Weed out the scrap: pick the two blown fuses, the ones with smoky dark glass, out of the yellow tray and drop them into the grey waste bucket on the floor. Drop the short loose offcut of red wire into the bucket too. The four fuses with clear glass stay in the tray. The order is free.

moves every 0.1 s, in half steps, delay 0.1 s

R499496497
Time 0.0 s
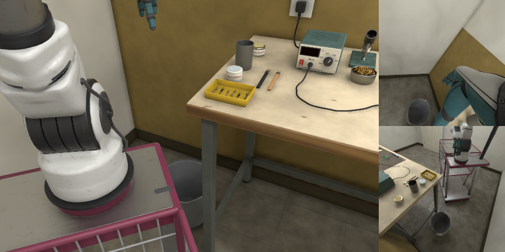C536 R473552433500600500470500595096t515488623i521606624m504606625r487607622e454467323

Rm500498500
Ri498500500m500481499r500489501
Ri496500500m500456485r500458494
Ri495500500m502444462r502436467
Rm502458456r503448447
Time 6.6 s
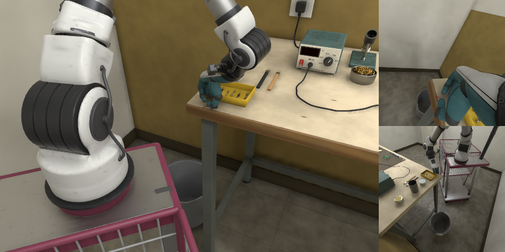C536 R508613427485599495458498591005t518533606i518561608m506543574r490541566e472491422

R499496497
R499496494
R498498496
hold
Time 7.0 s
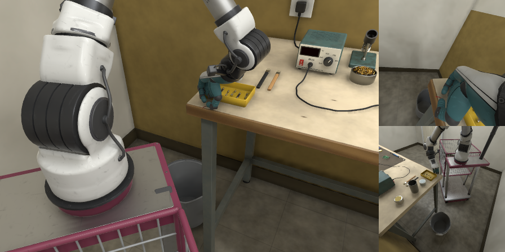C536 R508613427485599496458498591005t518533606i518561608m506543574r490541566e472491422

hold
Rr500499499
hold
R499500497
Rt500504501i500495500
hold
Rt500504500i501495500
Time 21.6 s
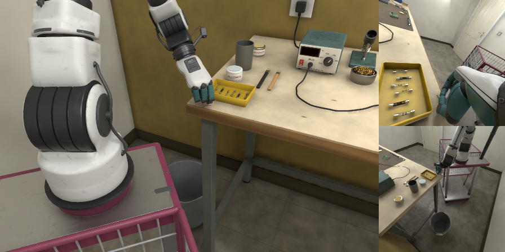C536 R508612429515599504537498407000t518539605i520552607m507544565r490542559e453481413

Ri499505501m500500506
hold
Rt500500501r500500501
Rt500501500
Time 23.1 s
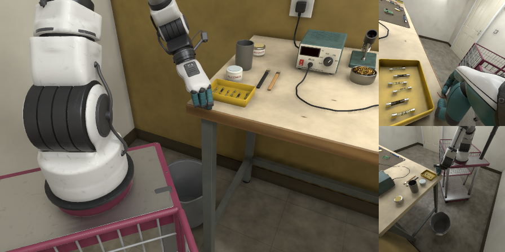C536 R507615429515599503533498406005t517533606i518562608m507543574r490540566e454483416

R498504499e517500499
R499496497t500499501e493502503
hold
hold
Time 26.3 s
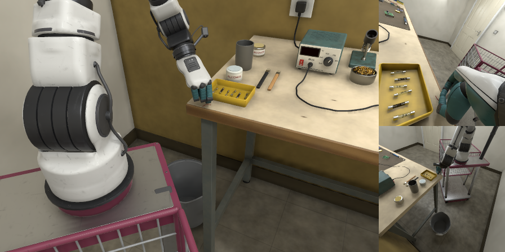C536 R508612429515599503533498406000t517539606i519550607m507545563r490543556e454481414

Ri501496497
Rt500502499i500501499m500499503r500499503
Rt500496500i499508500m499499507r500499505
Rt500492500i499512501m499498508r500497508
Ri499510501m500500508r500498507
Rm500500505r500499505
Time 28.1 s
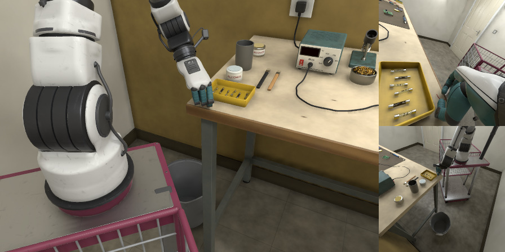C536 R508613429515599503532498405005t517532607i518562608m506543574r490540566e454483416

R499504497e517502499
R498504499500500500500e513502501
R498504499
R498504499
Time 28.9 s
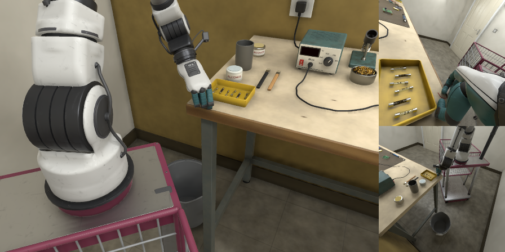C536 R508615430515599503532498405005t517532606i518562608m506543574r490540566e457483416

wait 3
R499498497
hold
R499500497
hold
R499500497t500504500i500495500
hold
Ri500495500
R499502497t500502500i501495500
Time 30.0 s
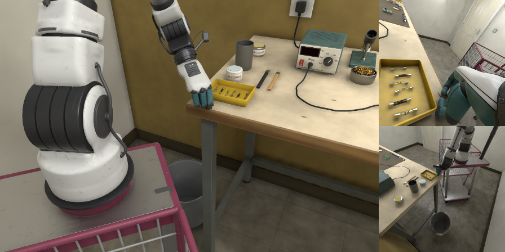C536 R508615429515599503532498405000t517536606i518557608m506543574r490540566e457483416

Ri501495500
Rt500497501i501495500
Rt500499500i500499499
Rt500503499i500497498m500500498r500500499
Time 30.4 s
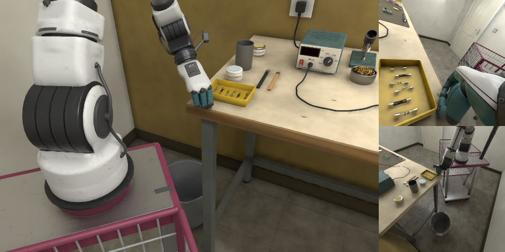C536 R508615429515599503532498405000t518536605i520552607m506543574r490540566e457483416

R498500499t501506498i501496497m500500497r500500497
Rm500500497
R499500497i501496499m500500497r500500497
R499500497m500500497r500500497
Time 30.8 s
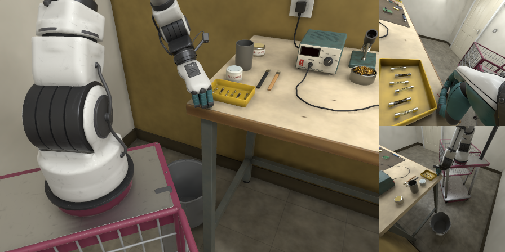C536 R508616430515599503532498405000t518539604i520550605m506543571r490540563e457483416

Rt500504499m500500497
R499502497i500496499m500500497r500500497
Rm500500497r500501497
Rm500500497
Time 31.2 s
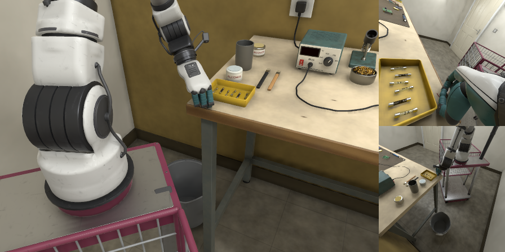C536 R508616429515599503532498405000t518539605i520550606m506543567r490540560e457483416

Rt500505498m500500497r500501498
Rt501505498r500501498
Rm500501498
R499496497r500501499
Rm500501499r500501499
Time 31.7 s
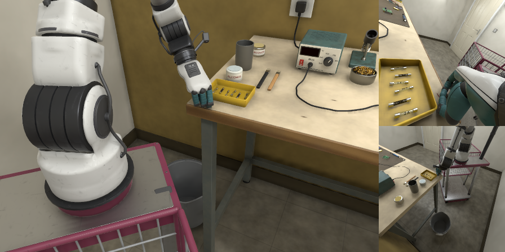C536 R508616429515599503532498405000t518539605i520549606m506544564r490542556e457483416

R498492499t501506498i501496498m500501499
R498482499
R499474497
R499468497
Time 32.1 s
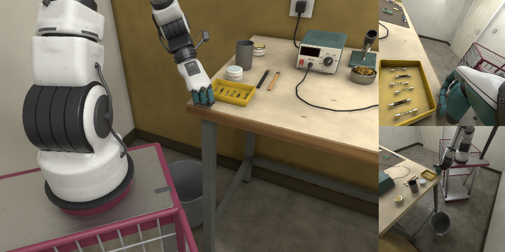C536 R508614430515599503532498405000t518539606i521549607m506545563r490543556e457482415

R498472496t501506497
hold
R498494499
hold
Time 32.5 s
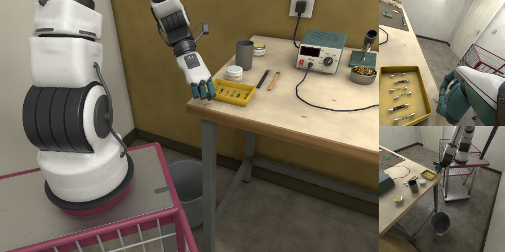C536 R508609429515599503532498405000t518540606i522549607m506545562r490543555e456480411

Rt500503499i498498499m500500499r500501499
Rt500501500i499500500m500500501r500500501
Rt500499500i499501500m500499503r500499502
Rt500496500i499506501m500499506r500499505
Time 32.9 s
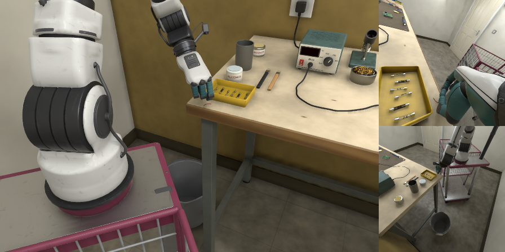C536 R508609430515599503532498405000t517539606i520550607m506545562r490544555e456480411

Rt500493501i499510501m500497508r500497507
Rt500494500i498510500m500499509r500498508
Rm500500506r500498506
Rt500499500i499502500
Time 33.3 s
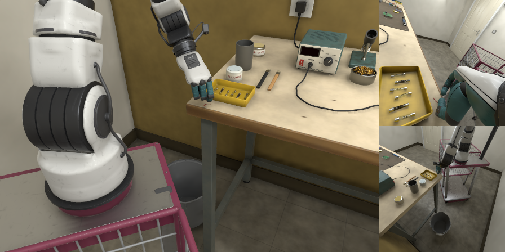C536 R508609430515599503532498405002t517534607i519559608m506542571r490540563e456480411

R499500497
R499504497500498500500
R498506499500496500500
R498508499500496500500
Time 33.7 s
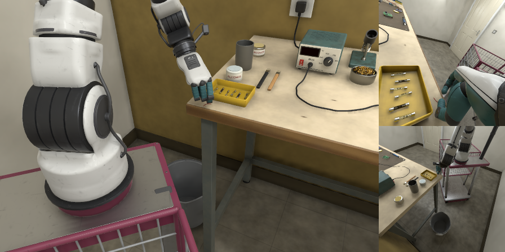C536 R508610429515599503533498405005t517533607i518562608m506543574r490540566e457480412

R499508497500496500500
R499508497501494498500
R498508499
R498508499500496500500
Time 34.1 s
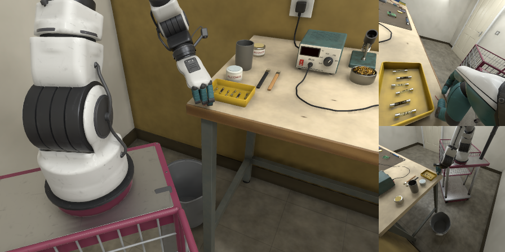C536 R508613430516599504536498407005t517533607i518562608m506543574r490540566e456482414

R499506497
R498504496
R499504497
R499504497
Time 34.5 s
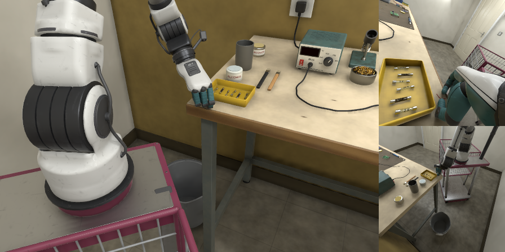C536 R508615430515599504537498407005t517533607i518562608m506543574r490540566e456482415

R499502497
R499496497
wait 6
R498498499
R498500499t501500500
hold
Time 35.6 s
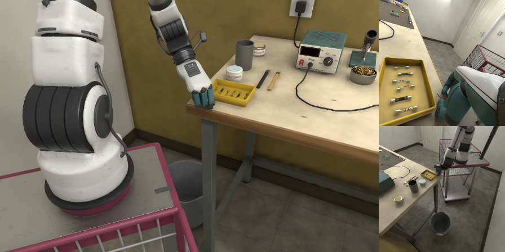C536 R508615430515599504537498407004t518533606i518562608m506543574r490540566e457483415

R499500497t500504501i500495500
hold
Rt500504500i501495500
Rt500502500i501495500
Ri501495500
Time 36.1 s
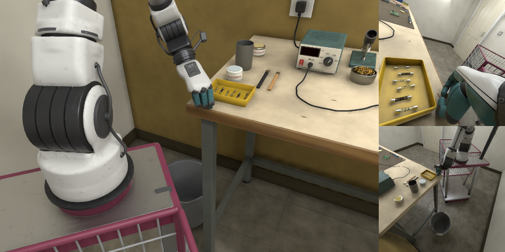C536 R508615430515599504537498407000t518537606i519556608m506543574r490540566e457483415

Rt500497501i501495500
Rt500499500i500498499
Rt500503499i500497498m500500497r500500497
Ri500497498
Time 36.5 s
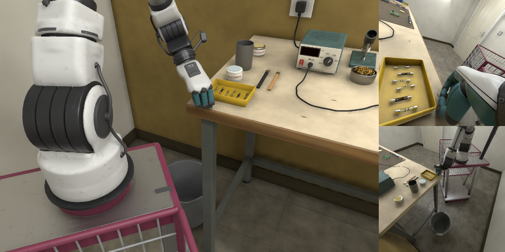C536 R508615430515599504537498407000t518537606i520552607m506543574r490540566e457483415

Rt500503499m500500497r500500497
R498500496t500503499m500500497r500500497
Rm500500497
Rm500500497r500500497
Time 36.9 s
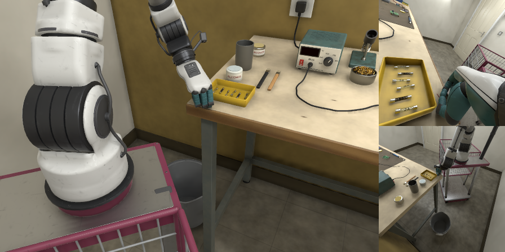C536 R508616430515599504537498407000t518539605i519551607m507544569r490540561e457483416

R499496497m500500497r500501497
Rm500500497
R499494497
R498490499t500501500i500499500m500501499r500501500
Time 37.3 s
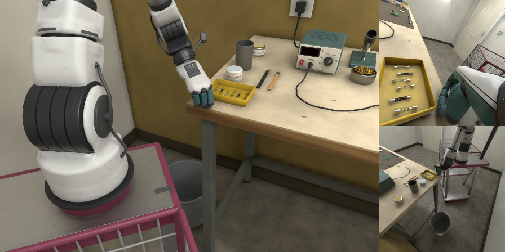C536 R508615430515599504537498407000t518539605i519551607m507544566r490541558e457483415

R498486499m500500501r500501501
R499482497m500500502
R499478497i500498499r500500501
R499476497r500500501
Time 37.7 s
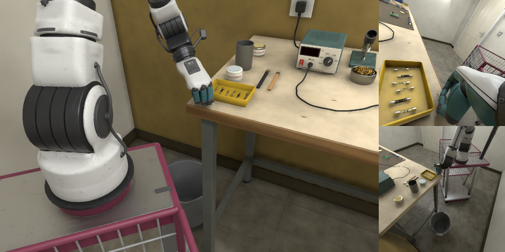C536 R508613430515599504537498407000t518539606i519551607m507544567r490542559e456481414

R498476499
R498480499
R499486497m500500501
R499492497
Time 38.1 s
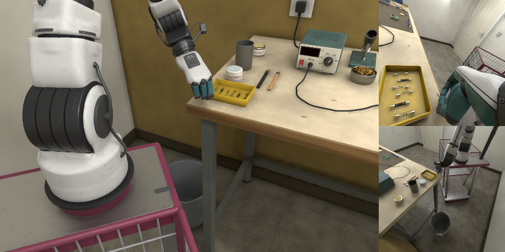C536 R508609430515599504537498407000t518539606i519550607m507544567r490542560e456479410

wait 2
R499494497
R499492497
R499486497
R498476499
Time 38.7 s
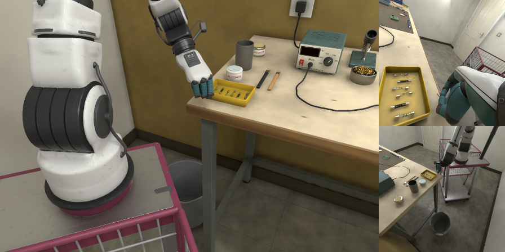C536 R508608430515599504537498407000t518539606i519550607m507544568r490542560e456478408

R498464499
R497452501
R494442506
R493438512
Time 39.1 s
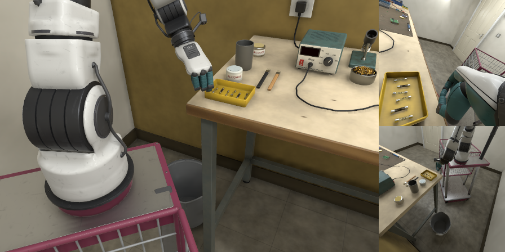C536 R508601430515599504537498407000t518539606i519550607m507544568r490542560e455475403

R490438520500498500500
R487446529500496500500
R481456542500492500500
R476468553500490500500t500502499
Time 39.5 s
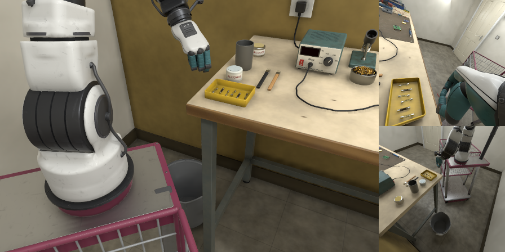C536 R506588435515599504539498408000t518539606i519550607m507544568r490542560e453472396

R470478564499484502500
R465486575499478502500
R464492581501472503500
R463496583501468503500
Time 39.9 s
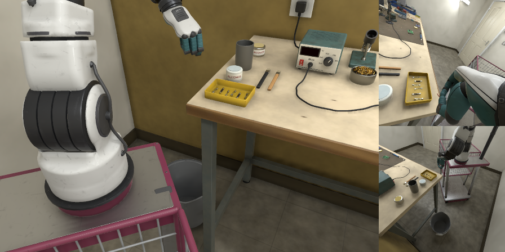C536 R500583449514599505549498413000t518539606i519550607m507544568r490542560e451473400

R463498583499466502500
R463500583499464502500
R463504583499464502500
R464510581499464502500e483524539
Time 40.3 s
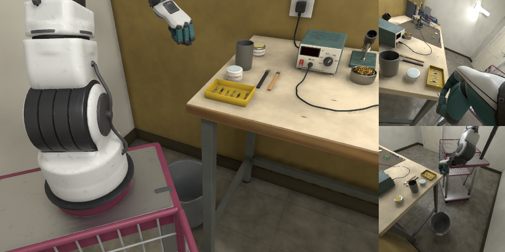C536 R492584468510599507570498428000t518539606i519550607m507544568r490542560e449477407

R467522576501466503500e482526541
R467532572502466501500t500503499i500497499m500500499
R471544562500466500500m500500498r500500499
R475554555499464502500i501496498m500501498r500500498
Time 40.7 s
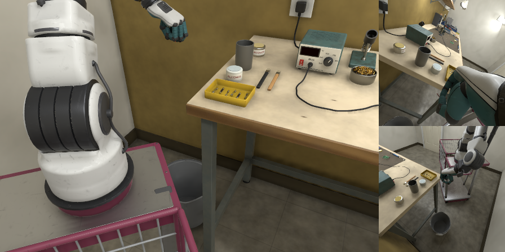C536 R484590488506599508588498452000t518539606i519550608m507544567r490542560e445484418

R481566542499464502500t501504498m500501498
R485576531499466502500r500501498
R489582521500464500500t500504498
R494588513500464500500
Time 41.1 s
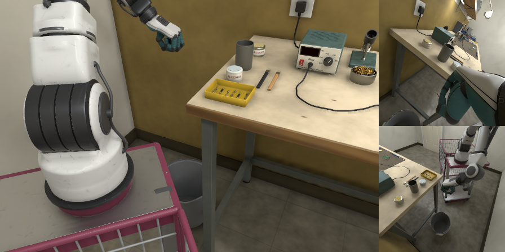C536 R480606497503600507597499476000t518539606i520550608m507545565r490542558e444492427

R495592504499464502500
R498590499497464501500
R499590497498464499500e478544538
R499592497500464500500e470550540
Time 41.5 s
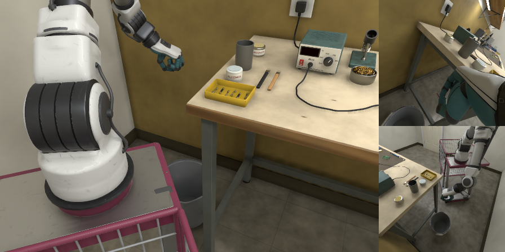C536 R479624499501600506600499501000t518539606i520550608m507545565r490543557e443498433

R499592497500464500500e465558542
R502592497498464499500e456566544
R501590498498464499500
R502588497498466499500e444580538
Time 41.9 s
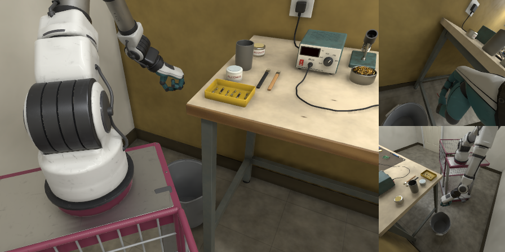C536 R479645499500600504596499528000t518539606i520550608m507545565r490543557e436510442

R501584494498468499500e488572538
R500584496498468499500e543560536
R500586500500468500500
R498592499500468500500
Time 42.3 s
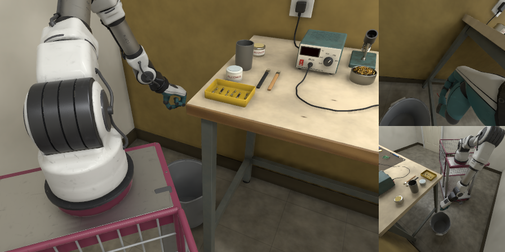C536 R480664498500600501586499551000t518539606i520550608m507545565r490543557e434525450

R498594499501470498500
R500596500503474499500
R500598500502482501500
R501596498500488500500
